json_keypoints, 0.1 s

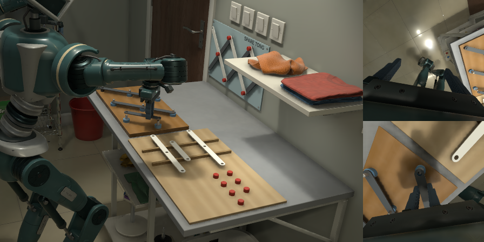R 379 -239 66, 0 0 -100, -91 -42 0, 21. L 331 358 253, 0 0 -100, 42 -91 0, 110. Base. Camera -916 -1443 862, 71 57 -42, 65 -76 7
{"right": {"points": [379.1, -239.6, 185.6, 397.0, -230.7, 65.5, 360.0, -247.9, 65.7]}, "left": {"points": [330.3, 358.2, 373.2, 358.1, 299.4, 253.2, 303.0, 417.2, 253.2]}, "base": [0.0, 0.0, 0.000]}

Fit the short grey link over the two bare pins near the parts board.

{"right": {"points": [379.1, -239.6, 183.6, 387.6, -235.1, 63.6, 369.5, -243.5, 63.6]}, "left": {"points": [330.4, 358.2, 373.0, 358.1, 299.4, 253.0, 303.1, 417.2, 253.0]}, "base": [-0.1, 0.0, 0.000]}
